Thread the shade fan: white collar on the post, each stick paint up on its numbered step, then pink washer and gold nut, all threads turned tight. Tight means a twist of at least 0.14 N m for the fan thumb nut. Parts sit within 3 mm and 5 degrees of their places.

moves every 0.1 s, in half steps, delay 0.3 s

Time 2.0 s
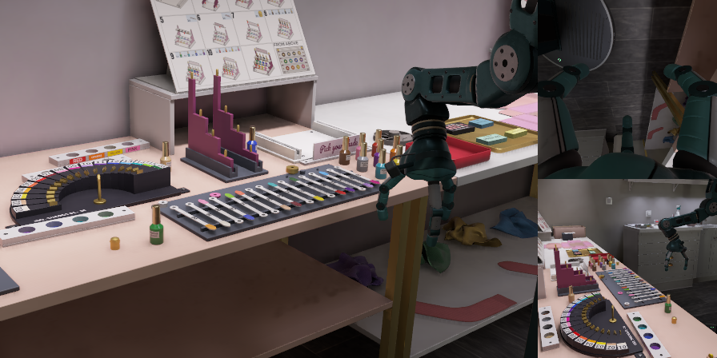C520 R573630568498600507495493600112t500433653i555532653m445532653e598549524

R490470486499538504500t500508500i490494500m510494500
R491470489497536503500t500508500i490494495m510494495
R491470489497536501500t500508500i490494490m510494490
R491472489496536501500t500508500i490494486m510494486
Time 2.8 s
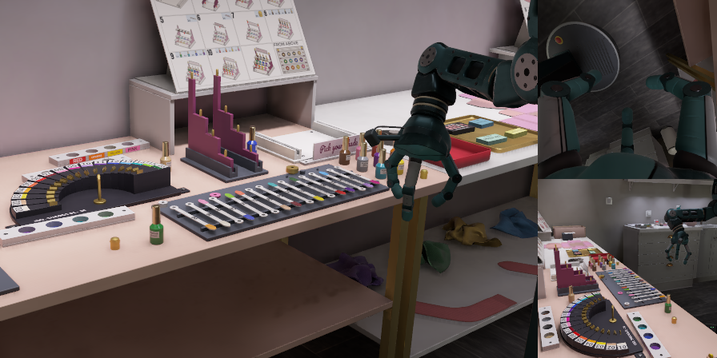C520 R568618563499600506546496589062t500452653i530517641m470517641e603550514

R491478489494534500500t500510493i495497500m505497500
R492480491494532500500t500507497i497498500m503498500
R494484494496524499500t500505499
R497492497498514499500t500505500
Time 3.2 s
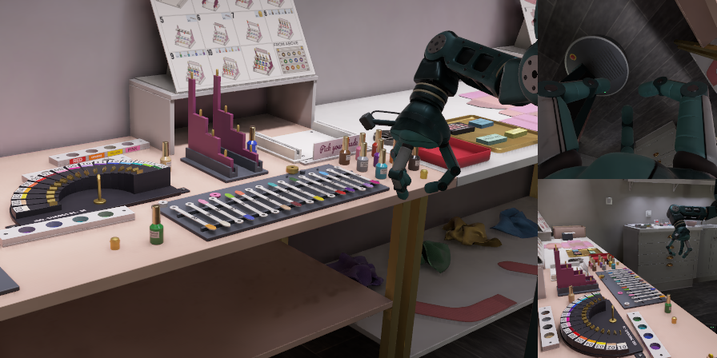C520 R567612560499600502568499574037t500469638i521512637m479512637e604550510

Rt500505500
Rt500503499i498499499m502499499
R500500500t500504498i496497497m504497497
Rt500501500i501500500m499500500
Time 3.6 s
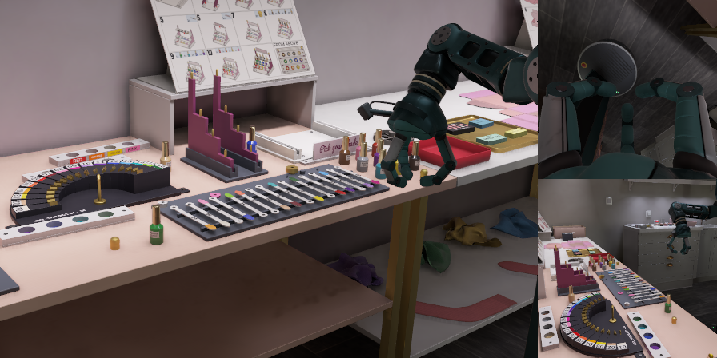C520 R566610559500600500578500563029t500475637i519511637m481511637e605550509

B500500501
B500500508
B500500521
B500500537
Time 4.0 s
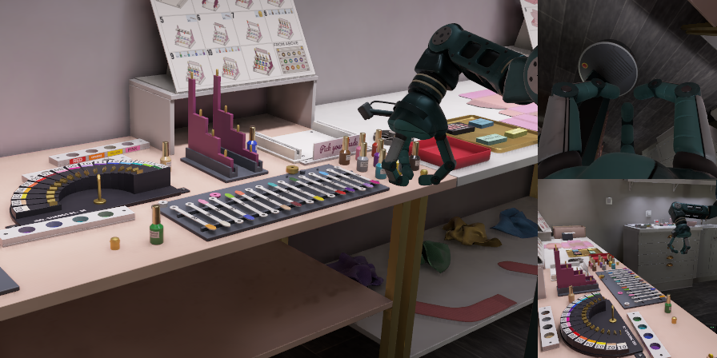C520 R566610559500600500578500563022t500479635i516509635m484509635e605550509

R498500499 B500500551
B500500562
B500500570
B500500575
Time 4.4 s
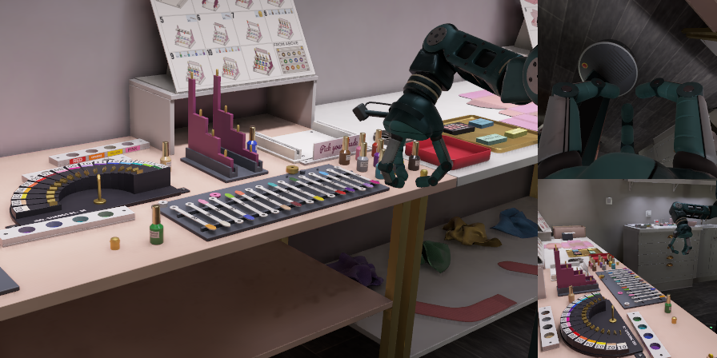C520 R563610556500600500574500567027t500479636i519511636m481511636e604550509

B500500576
B500500574
B500500567
B500500558
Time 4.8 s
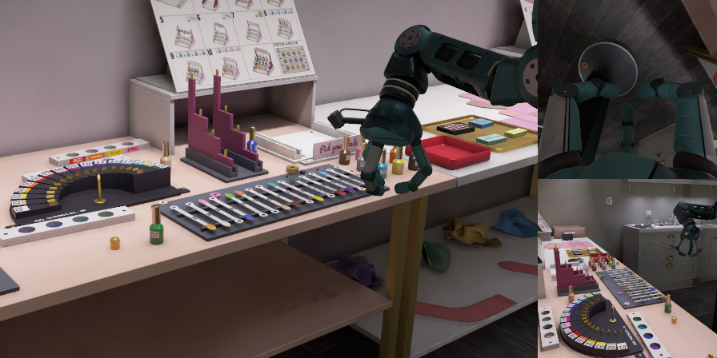C520 R550610544500600500558500582027t500479636i519511636m481511636e601550507

B500500546
B500500532
B500500517
B502500505
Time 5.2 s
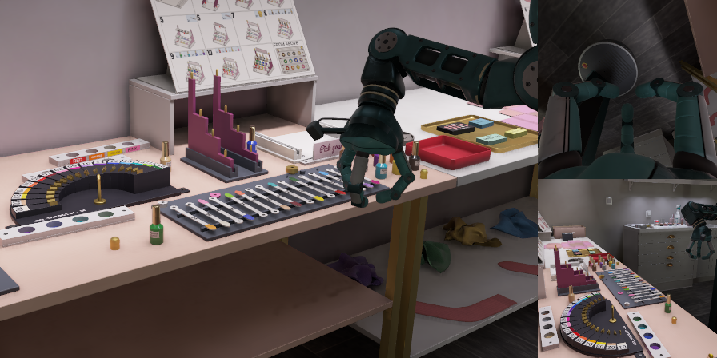C520 R543610533500600500543500590027t500479636i519511636m481511636e599550505

B509500499
R499500502 B519500499
B529500499
B537500500
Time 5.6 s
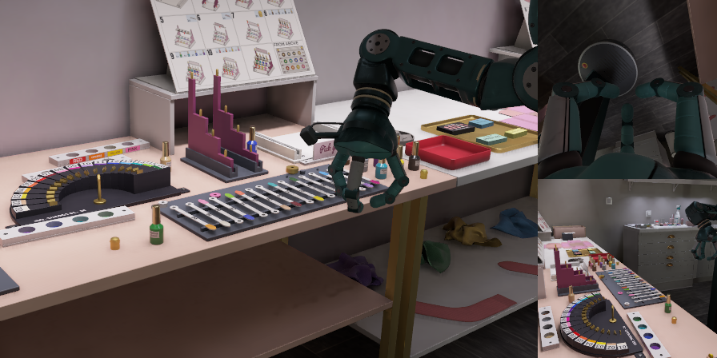C520 R540610529500600500537500593027t500479636i519511636m481511636e598550505

R494502504 B545500500
B553500500
B559500500
B564500500
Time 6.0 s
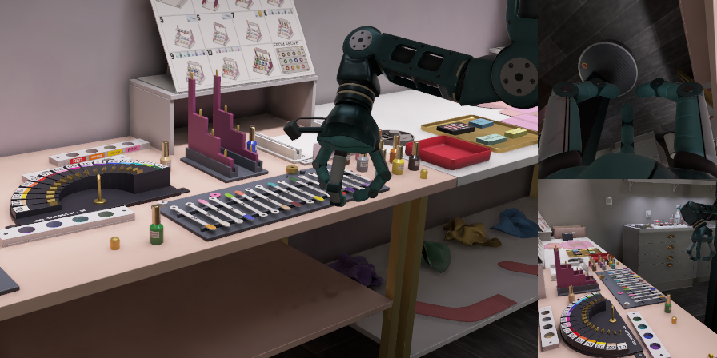C520 R532609536500600500537500593027t500479636i519511636m481511636e590550511

B568500500
B571500500
B572500500
B572500500
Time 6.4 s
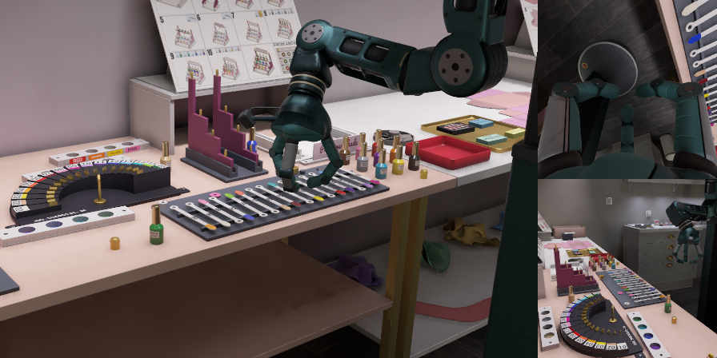C520 R511609553500600500537500593027t500479636i519511636m481511636e566550531

B571500500
B569500500
B565500500
B560500500
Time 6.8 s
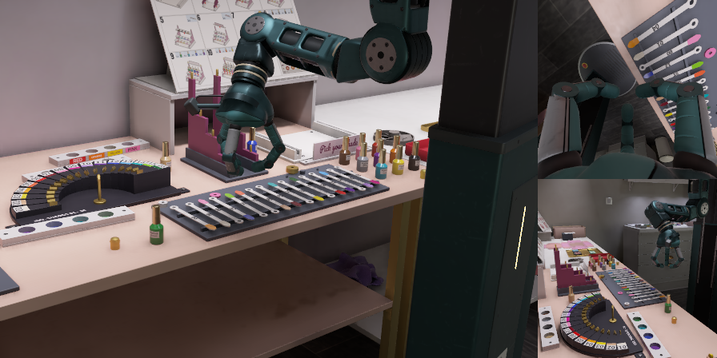C520 R487610572500600500537500593027t500479636i519511636m481511636e542550550

B554500500
B548500500
B540500500
B531500500
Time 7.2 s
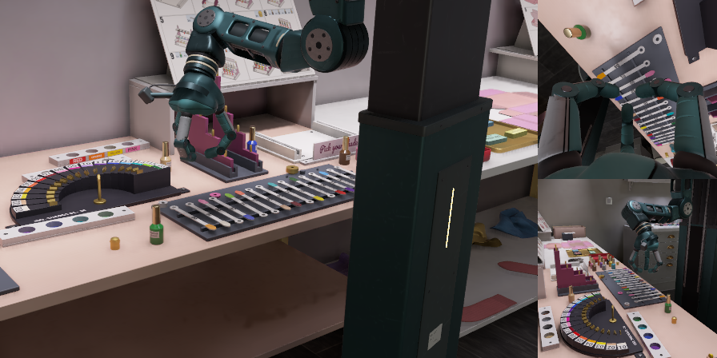C520 R468610587500600500537500593027t500479636i519511636m481511636e527550562

B521500500
B512500500
hold
hold
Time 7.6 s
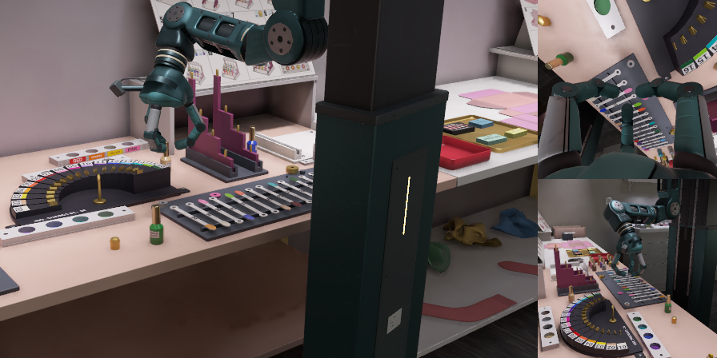C520 R454610598500600500537500593027t500479636i519511636m481511636e513550573

hold
hold
hold
hold
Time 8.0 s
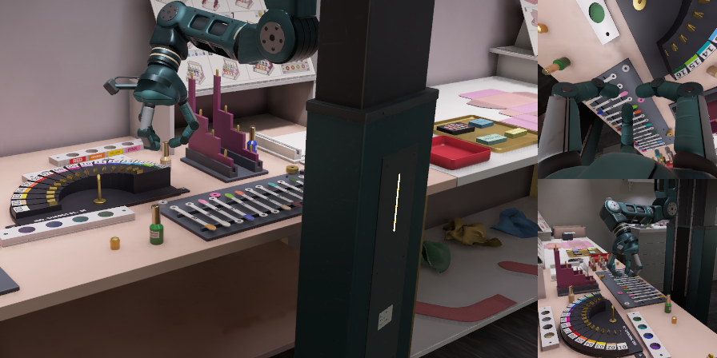C520 R453610599500600500537500593027t500479636i519511636m481511636e511550575

hold
hold
R501516498
R501538498
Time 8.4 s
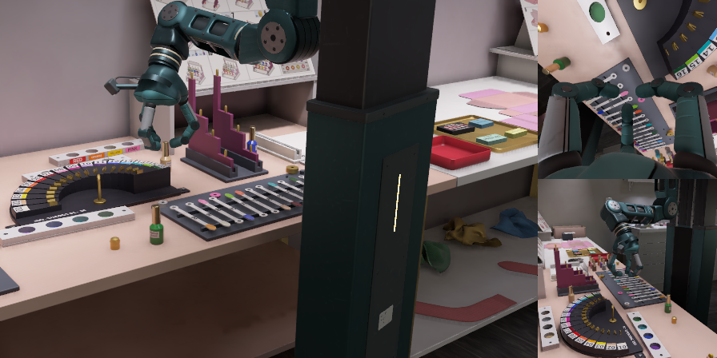C520 R452610599500600500537500593027t500479636i519511636m481511636e511550575

R501566498
R501584498
R501586498
R501572498
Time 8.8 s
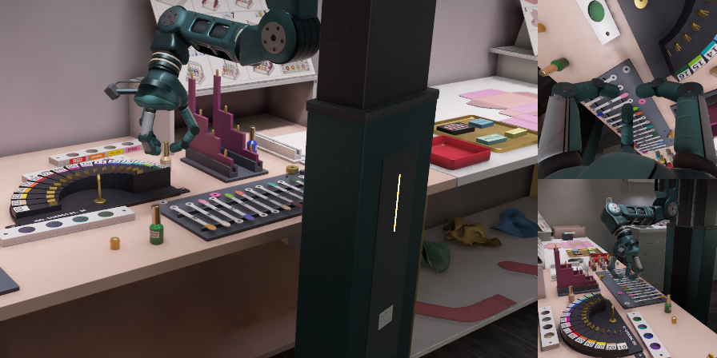C520 R453615599500600500537500593027t500479636i519511636m481511636e510550575

R501546498
R501524498
R500510500
hold
